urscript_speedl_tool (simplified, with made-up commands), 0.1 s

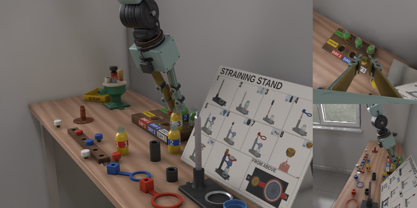R 41 433 1462, 28 90 33, 76 0 -65, 21. Base. Camera 554, -1 28 96, 100 5 0

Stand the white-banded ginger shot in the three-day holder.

speedl(in_tool([-0.013, -0.001, 0.029, 0.00, 0.00, 0.00]), a=5)
rq_move(255)
set_base([0.000, 0.000, 0.00])
